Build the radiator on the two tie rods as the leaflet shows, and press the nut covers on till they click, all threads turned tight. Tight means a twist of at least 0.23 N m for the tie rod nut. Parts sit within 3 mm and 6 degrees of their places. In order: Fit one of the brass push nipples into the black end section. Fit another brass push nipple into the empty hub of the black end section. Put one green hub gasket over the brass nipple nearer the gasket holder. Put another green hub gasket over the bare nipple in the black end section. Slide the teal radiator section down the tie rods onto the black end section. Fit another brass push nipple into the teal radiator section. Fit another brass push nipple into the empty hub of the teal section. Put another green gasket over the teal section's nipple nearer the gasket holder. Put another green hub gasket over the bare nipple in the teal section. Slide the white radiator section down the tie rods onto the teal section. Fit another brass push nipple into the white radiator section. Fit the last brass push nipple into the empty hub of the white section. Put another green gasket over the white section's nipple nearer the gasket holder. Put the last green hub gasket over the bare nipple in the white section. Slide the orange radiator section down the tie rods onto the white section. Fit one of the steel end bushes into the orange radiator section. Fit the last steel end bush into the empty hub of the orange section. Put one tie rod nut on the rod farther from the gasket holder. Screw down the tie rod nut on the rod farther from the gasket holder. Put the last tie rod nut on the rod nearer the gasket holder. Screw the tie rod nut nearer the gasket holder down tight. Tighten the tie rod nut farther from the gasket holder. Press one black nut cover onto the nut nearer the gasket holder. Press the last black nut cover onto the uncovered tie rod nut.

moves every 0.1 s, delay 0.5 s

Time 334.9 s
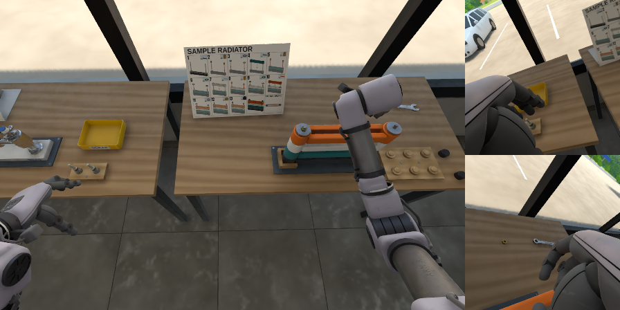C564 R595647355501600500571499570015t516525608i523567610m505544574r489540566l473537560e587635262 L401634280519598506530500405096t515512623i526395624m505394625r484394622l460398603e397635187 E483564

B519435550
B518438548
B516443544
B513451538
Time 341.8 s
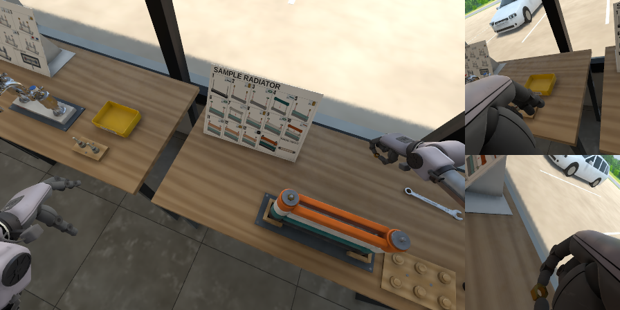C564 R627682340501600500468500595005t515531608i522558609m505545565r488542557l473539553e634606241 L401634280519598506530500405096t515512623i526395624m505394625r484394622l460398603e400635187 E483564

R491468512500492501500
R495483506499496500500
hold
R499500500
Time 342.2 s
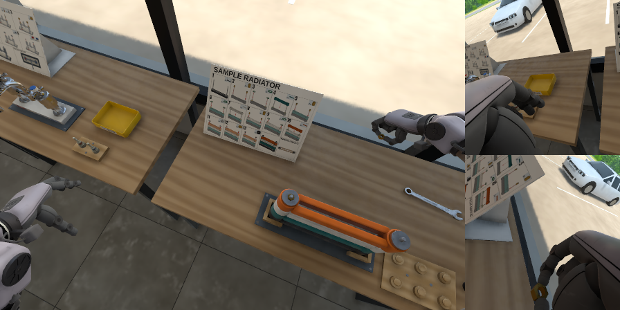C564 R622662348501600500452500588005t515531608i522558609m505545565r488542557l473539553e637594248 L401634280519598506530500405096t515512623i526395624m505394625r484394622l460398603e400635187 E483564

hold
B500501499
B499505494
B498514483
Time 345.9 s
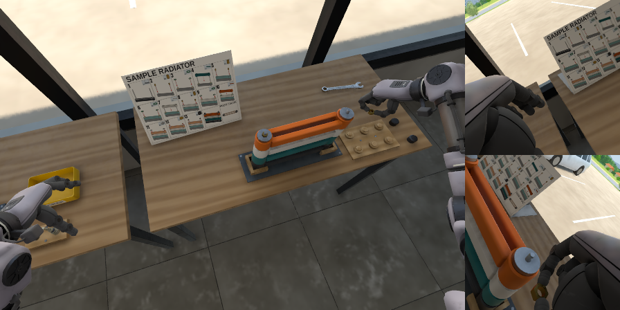C564 R608651364500600500423500564005t515531608i522558609m505545565r488542557l473539553e614610272 L401634280519598506530500405096t515512623i526395624m505394625r484394622l460398603e400635187 E483564

hold
hold
R500499501
hold
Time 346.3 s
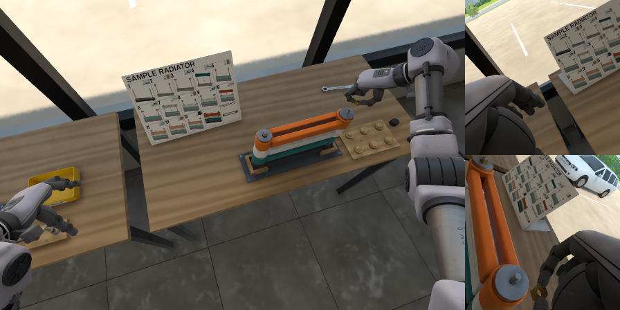C564 R600651372500600500411500546005t516531608i522558609m505545565r488542557l472540552e598606288 L401634280519598506530500405096t515512623i526395624m505394625r484394622l460398603e400635187 E483564

R500500501
hold
hold
hold
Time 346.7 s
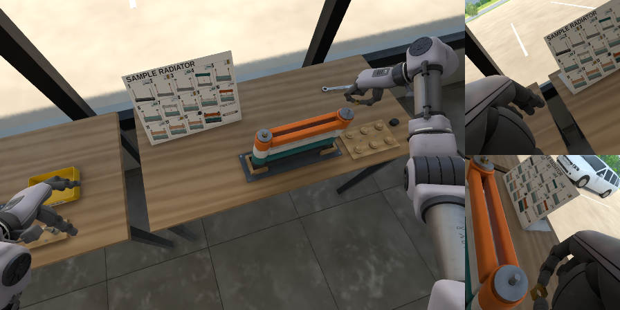C564 R600651372501600500412501547005t516531608i522558609m505545565r488542557l472540552e598606288 L401634280519598506530500405096t515512623i526395624m505394625r484394622l460398603e400635187 E483564

R491501493
R483503486
R483508484
R490511491
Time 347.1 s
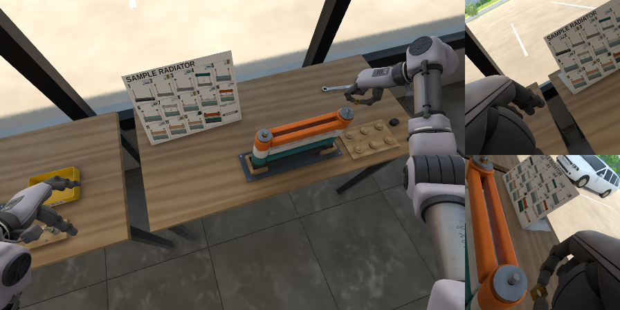C564 R600651373501600500412501547005t516531608i522558609m505545565r488542557l472540552e598606288 L401634280519598506530500405096t515512623i526395624m505394625r484394622l460398603e400635187 E483564

R497510498500500501500
R499508500
R500507500
R500506500
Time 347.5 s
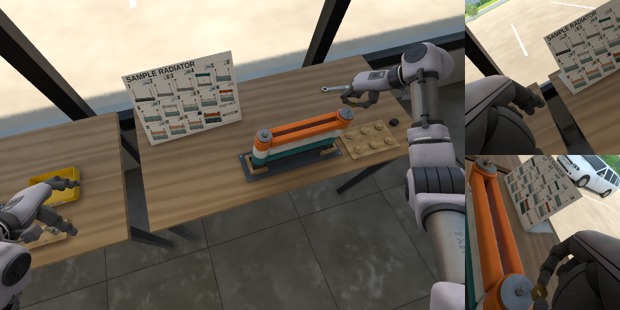C564 R595652368501600500412501547005t516531608i522558610m505545565r488542557l472540552e601612282 L401634280519598506530500405096t515512623i526395624m505394625r484394622l460398603e400635187 E483564

R500504500
hold
hold
R501500499500508500500t501507498i500494497
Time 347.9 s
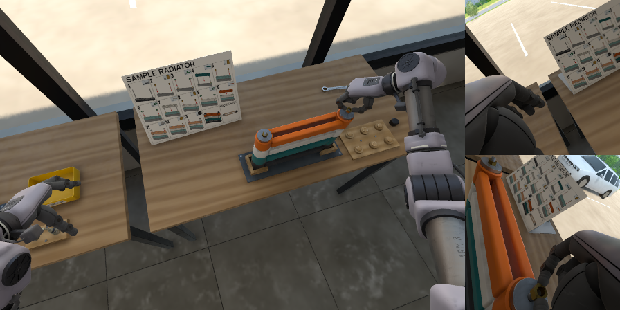C564 R594656368500600500412500547005t516531608i522558609m505545565r488542557l472540552e601614281 L401634280519598506530500405096t515512623i526395624m505394625r484394622l460398603e400635187 E483564

R501500498500518500500t501509497i500492496m500500499
R501500498500532500500r500501499
R501501498500544500500m500500499l500500499
R501501498500550500500
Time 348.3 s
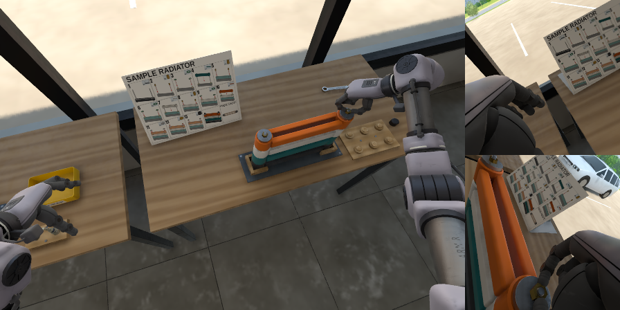C564 R594657368500600500412500547006t516530608i522558609m505545565r488542557l472540552e601614281 L401634280519598506530500405096t515512623i526395624m505394625r484394622l460398603e400635187 E483564

R501501498500553500500
R500501498500553500500
R499501498501553500500
R499501498501554500500
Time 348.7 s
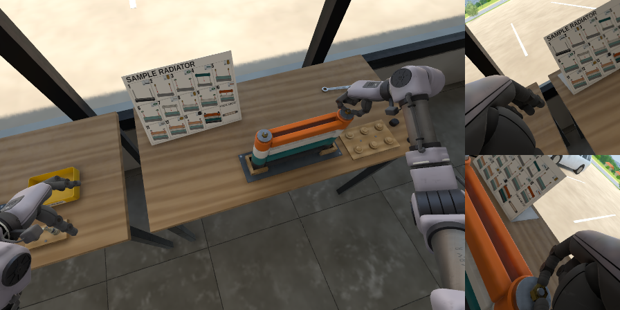C564 R595657367500600500431501572005t514531608i522558610m505545564r488543557l472540552e605618274 L401634280519598506530500405096t515512623i526395624m505394625r484394622l460398603e400635187 E483564

R499501498500556499500
R498501498500556499500
R498500498500555499500
R498500499500554499500
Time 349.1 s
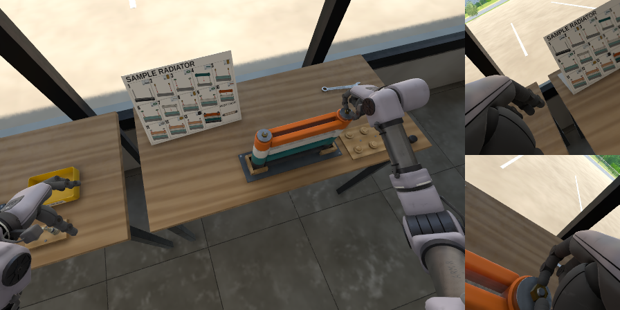C564 R596657367500600499497501600005t514531608i522558610m505545563r488543556l472540551e604627264 L401634280519598506530500405096t515512623i526395624m505394625r484394622l460398603e400635187 E483564

R497500500499553499500
R497500500499552499500
R497500500499552499500
R497500501500553500500
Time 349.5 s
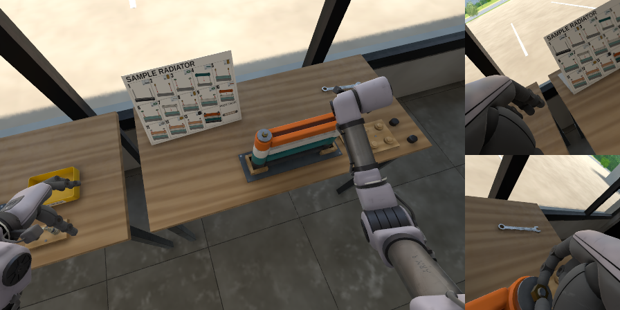C564 R596657366499600500575500566004t514532608i522557609m505545563r488543556l472540551e581634271 L401634280519598506530500405096t515512623i526395624m505394625r484394622l460398603e400635187 E483564

R497499501500550500500t503506498i499494497m500500499r500500499
R498499501499540499500t501502499i500498499m500500499r500500499
R498499500499525499500t500499500i500501500m500500501r500500501
R499499500499506500500m500500501r500500501
